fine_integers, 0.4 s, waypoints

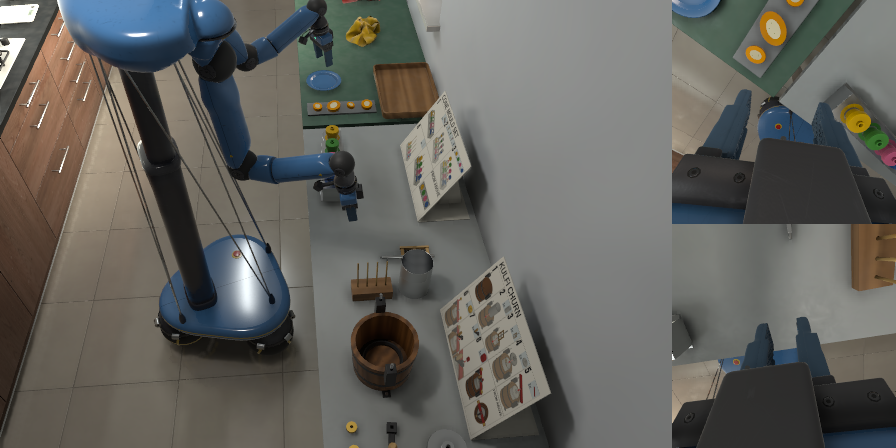R 392 -426 215, 15 -3 -99, -32 -95 -3, 26. L 590 307 295, 12 2 -99, 18 -98 0, 63. Base. Camera -139 -1566 1587, 25 61 -75, 92 -38 0
39169,-42580,21540,30892,-5135,2475,2605,58995,30691,29488,-31114,-2786,-1895,6332,0,0,0

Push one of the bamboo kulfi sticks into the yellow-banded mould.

34897,-58169,20121,29717,-8923,1842,2605,59002,30693,29483,-31112,-2787,-1890,6332,0,-7,-2
